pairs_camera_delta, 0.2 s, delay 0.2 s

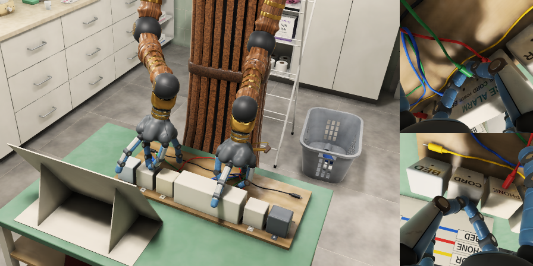R -164 104 1472, -22 88 43, 56 47 -68, 0, tips 0 -7 179, 116 0 177, 0 7 179, -115 0 177. L 99 185 1461, -14 92 37, 90 27 -34, 6, tips 0 13 178, 140 0 161, 1 -13 178, -140 0 161. Camera 1854, 5 -84 -55

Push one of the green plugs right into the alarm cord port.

R: position x=+0 y=+10 z=+8 rotation rx=+0.0 ry=+0.1 rz=-0.2 thumb thumb_x=+0 thumb_y=+6 thumb_z=-3 index index_x=+0 index_y=+0 index_z=+0 middle middle_x=+0 middle_y=-9 middle_z=-5 ring ring_x=+0 ring_y=+0 ring_z=+0 | L: position x=-3 y=+2 z=-2 rotation rx=+1.0 ry=-0.6 rz=-1.2 grip=-6 thumb thumb_x=+0 thumb_y=-26 thumb_z=-18 index index_x=+0 index_y=+0 index_z=+0 middle middle_x=+0 middle_y=+37 middle_z=-29 ring ring_x=+0 ring_y=+0 ring_z=+0
